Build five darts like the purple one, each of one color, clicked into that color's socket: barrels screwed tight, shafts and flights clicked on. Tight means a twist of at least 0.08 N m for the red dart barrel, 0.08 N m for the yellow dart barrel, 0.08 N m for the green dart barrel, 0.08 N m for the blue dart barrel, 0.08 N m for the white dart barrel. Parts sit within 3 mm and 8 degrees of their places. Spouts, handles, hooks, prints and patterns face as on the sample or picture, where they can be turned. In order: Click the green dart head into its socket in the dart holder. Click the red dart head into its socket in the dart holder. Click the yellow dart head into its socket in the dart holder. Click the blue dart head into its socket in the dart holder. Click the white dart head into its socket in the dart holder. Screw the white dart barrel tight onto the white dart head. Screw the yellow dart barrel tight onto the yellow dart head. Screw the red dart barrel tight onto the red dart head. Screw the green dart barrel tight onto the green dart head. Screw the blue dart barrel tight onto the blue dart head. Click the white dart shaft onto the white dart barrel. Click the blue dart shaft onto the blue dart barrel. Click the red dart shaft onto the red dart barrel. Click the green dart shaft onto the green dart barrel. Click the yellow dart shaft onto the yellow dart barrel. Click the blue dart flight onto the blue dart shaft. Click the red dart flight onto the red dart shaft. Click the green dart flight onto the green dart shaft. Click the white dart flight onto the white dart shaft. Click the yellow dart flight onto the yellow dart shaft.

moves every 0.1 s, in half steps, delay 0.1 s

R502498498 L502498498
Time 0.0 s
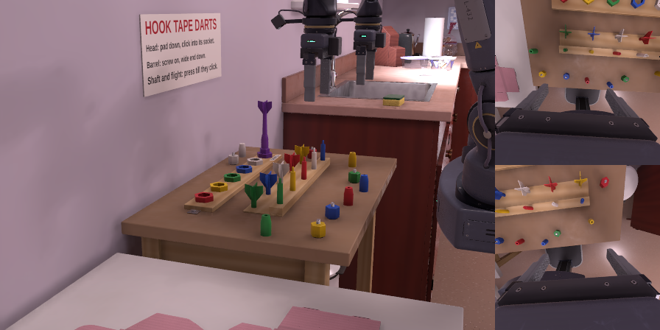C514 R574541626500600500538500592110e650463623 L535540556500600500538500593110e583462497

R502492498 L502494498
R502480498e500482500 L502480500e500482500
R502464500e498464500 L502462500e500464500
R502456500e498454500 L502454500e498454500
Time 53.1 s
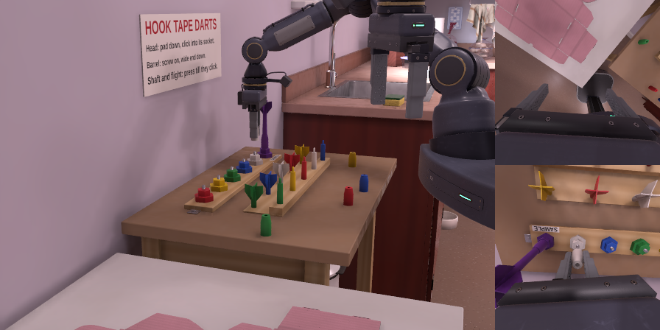C514 R504580642500600500479500402021e574486639 L549530453500600500483500598110e625452459

R502514498
R502532498
R502536498
R502530500
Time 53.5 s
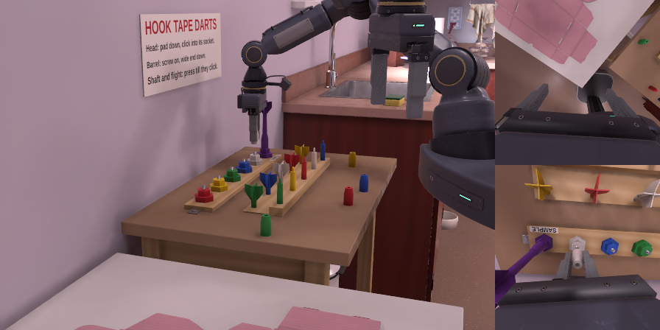C514 R503583642500600500479500402021e573488640 L549530453500600500483500598110e625452459

R502522500
R504518499
hold
hold
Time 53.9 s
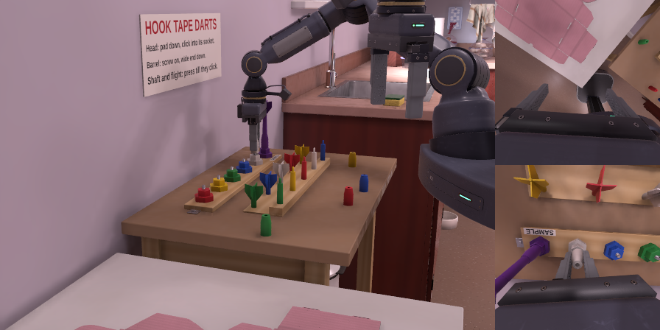C514 R503589642500600500479500402021e571490640 L549530453500600500483500598110e625452459

hold
R502502498500528500500e500504502
R502502498500560500500
R502502498500592500500
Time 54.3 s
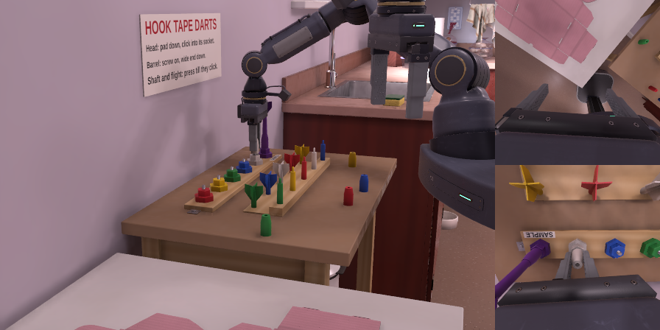C514 R503589642500600500466500406021e571491640 L549530453500600500483500598110e625452459

R502502498500612500500
R502502498500620502500
R502502498500622502500
R502502500500622500500
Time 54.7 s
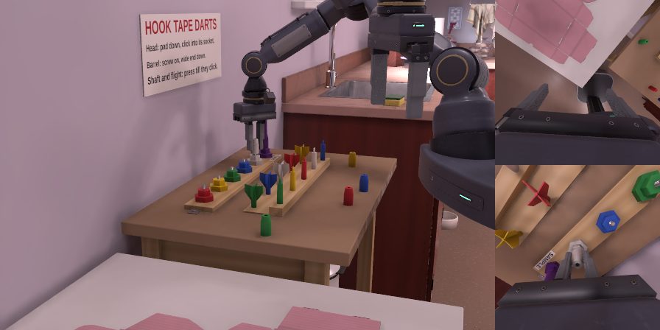C514 R504589642500600500409500459021e569488637 L549530453500600500483500599110e625452459

R502502500500624500500
R502502498500624500500
R502502498500624500500
R502502498500624500500
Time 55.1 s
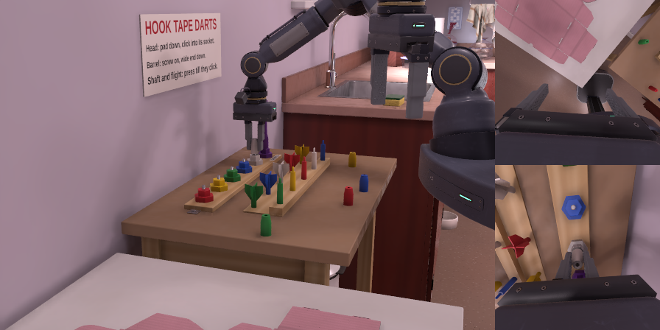C514 R504589642500600500411500546021e567485632 L549530453500600500483500598110e625452459

R502502500500622500500
R502502500500624500500
R502502500500622500500
R502502500500622500500
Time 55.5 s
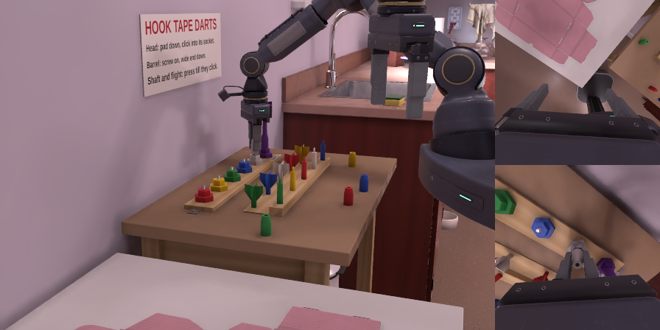C514 R504589642500600500492500600021e564483625 L549530453500600500483500598110e625452459

R502502500500620500500
R502502500500622500500
R502502500500624500500
R502502500500624500500
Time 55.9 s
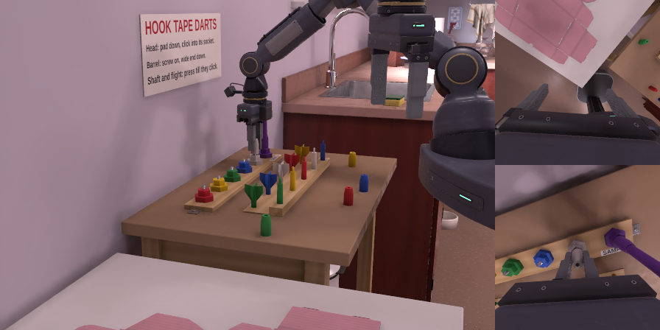C514 R504589642500600500571500570021e561482618 L549530453500600500483500598110e625452459

R502502500500624500500
R502502500500622500500
R502502500500622500500
R502502500500622500500
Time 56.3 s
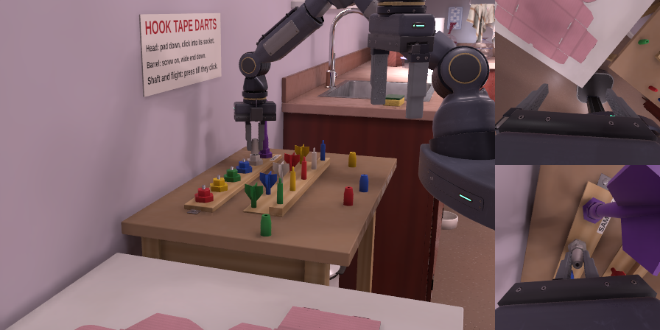C514 R503589642500600500599500489021e557482612 L549530453500600500483500598110e625452459

R502502500500626500500
R502502500500622500500
R502502500500624500500
R502502500500622500500
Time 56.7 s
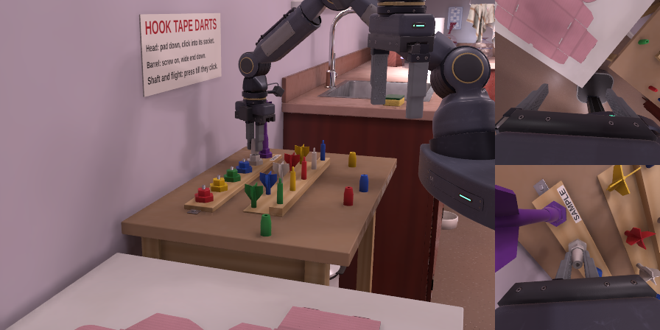C514 R503589642500600500552500415021e554483604 L549530453500600500483500598110e625452459

R502502500500622500500
R502502500500622500500e485514472
R502502500500622500500
R502502500500602500500
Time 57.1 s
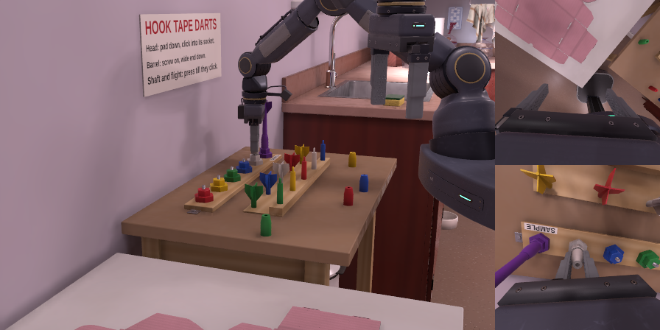C514 R503589642500600500478500402021e551485600 L549530453500600500483500598110e625452459

R502502500500580500500e480522465
R502502500500546500500
hold
hold
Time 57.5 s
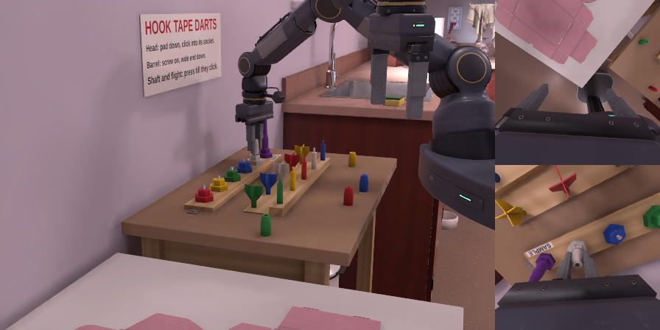C514 R503589642500600500435500424021e548488594 L549530453500600500483500598110e625452459

hold
R502500500500500500511
hold
hold
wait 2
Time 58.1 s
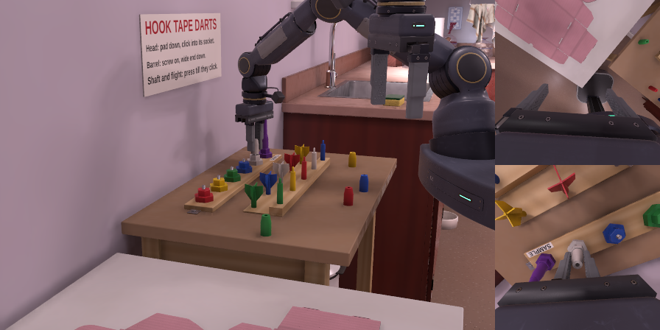C514 R504589642500600500435500424032e548488594 L549530453500600500483500598110e625452459

hold
R502498498500486500500
R502498498500460500500
R502498500500428500500
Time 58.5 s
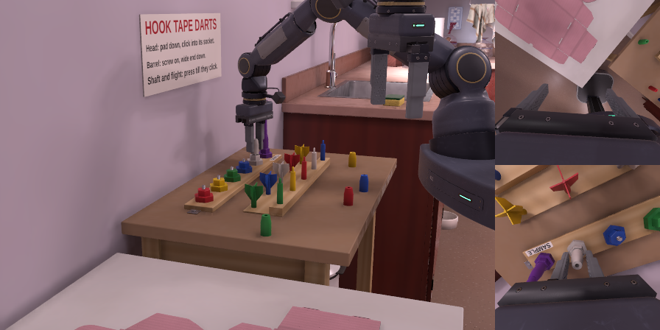C514 R503589642500600500446500416032e549488594 L549530453500600500483500598110e625452459

R502496500500400500500
R502496502500386502500
R502496500498382500500
R502496500500380500500
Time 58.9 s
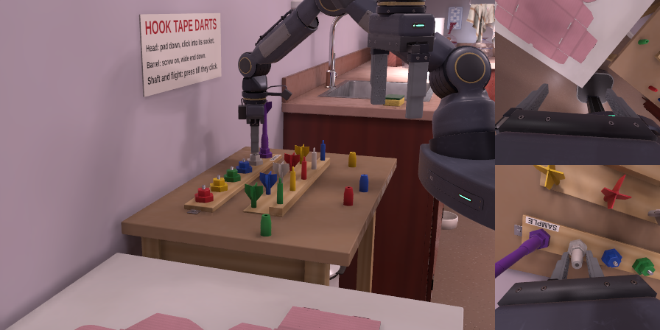C514 R504589642500600500523500403032e552484601 L549530453500600500483500598110e625452459

R502498500500380500500
R504498499500380500500
R502498500500380500500
R502498500500376500500
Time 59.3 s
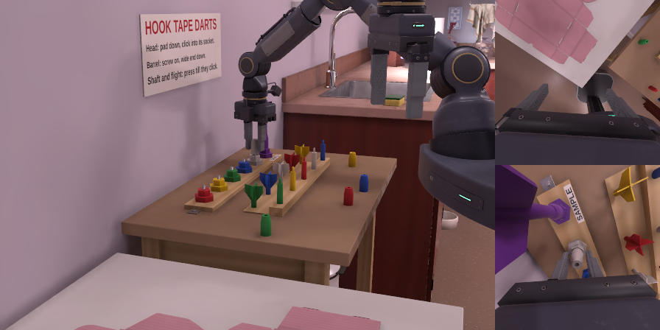C514 R504589642500600500584500446032e555483606 L549530453500600500483500598110e625452459

R502498500498378500500
R502498500498378500500
R502498500500378500500
R502498500500380500500
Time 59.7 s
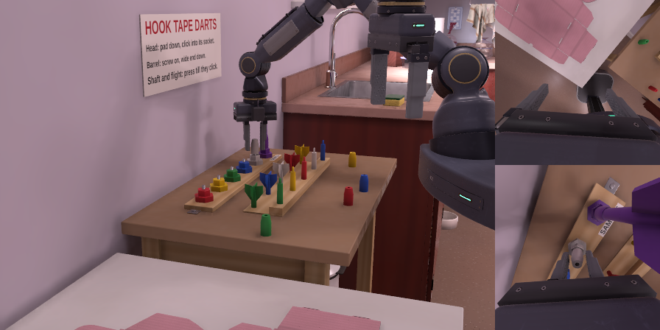C514 R504589642500600500590500543032e559481615 L549530453500600500483500598110e625452459

R502498500500380500500
R502498500500378500500
R502498500500380500500
R502500500500380500500
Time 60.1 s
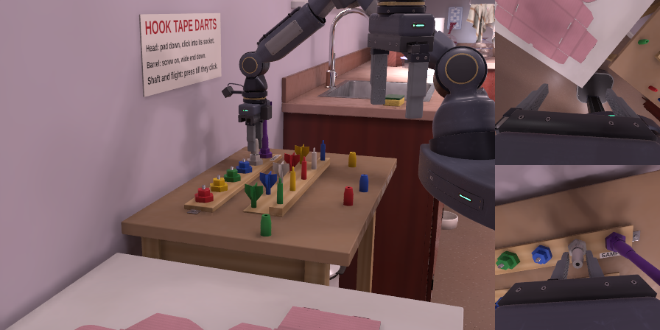C514 R504589642500600500525500597032e562482621 L549530453500600500483500598110e625452459

R502498500500378500500
R502498500500380500500
R502498498500382500500
R502500498500378500500
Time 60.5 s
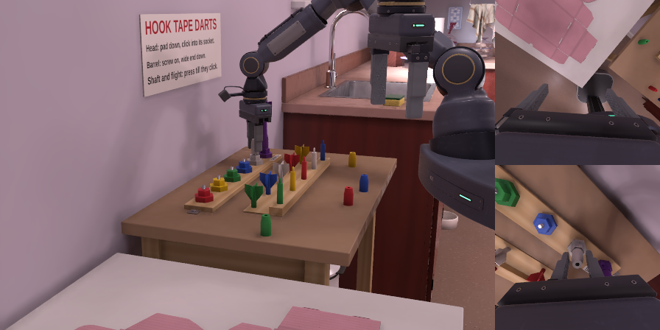C514 R503589642500600500439500580032e565483627 L549530453500600500483500598110e625452459

R502498500500380500500
R504498499500378500500
R502498500498378500500
R502500500498378500500
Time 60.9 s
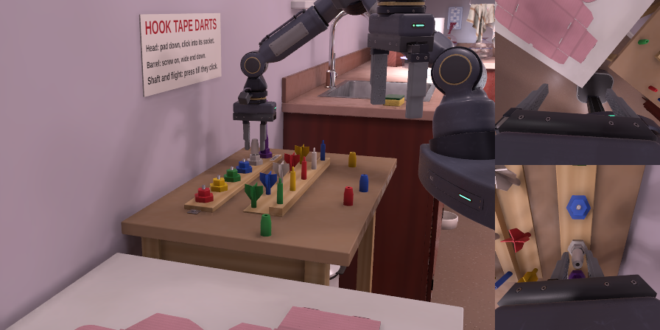C514 R504589642500600500400500504032e567485632 L549530453500600500483500598110e625452459

R502500500500378500500
R502498498500378502500
R502496498500378502500
R502498500500390500483
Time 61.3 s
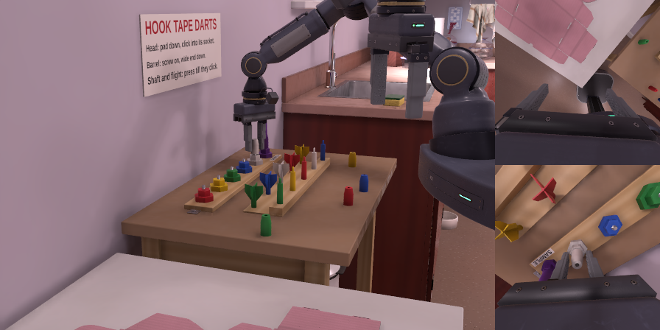C514 R503589642500600500435500424032e570488637 L549530453500600500483500598110e625452459

R502498500500412500500
R502498500500444500500
R504498497500476500500
hold
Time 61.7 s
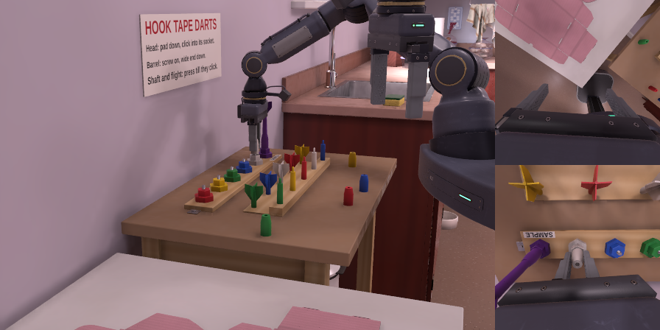C514 R503589642500600500474500403021e571490639 L549530453500600500483500598110e625452459

hold
R502498498500500500493
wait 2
R502500498500528500500
R502500498500558500500
R502500498500588500500
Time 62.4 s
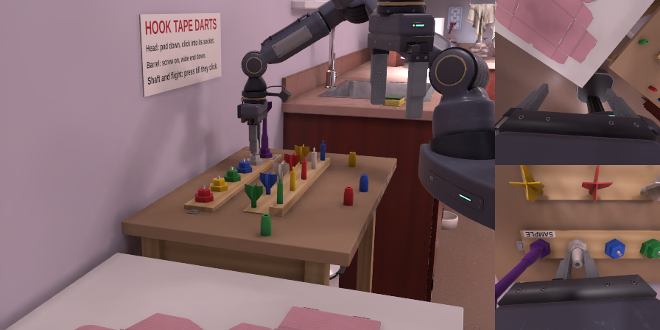C514 R503589642500600500468500405021e570489639 L549530453500600500483500599110e625452459

R502500498500608500500
R502500498500620500500
R502500498500620500500
R502500498500620500500
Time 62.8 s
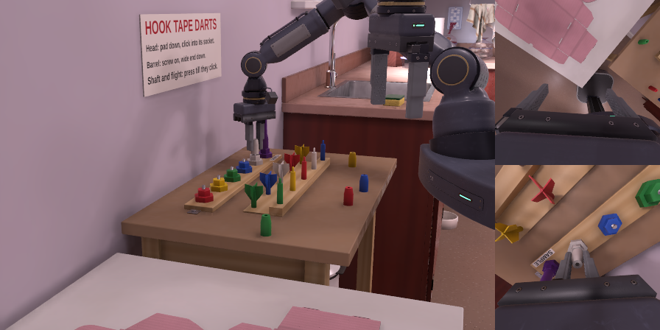C514 R503589642500600500407500463021e568486634 L549530453500600500483500598110e625452459

R502500498500620500500
R502500498500620500500
R502500498500622500500
R502500498500622500500
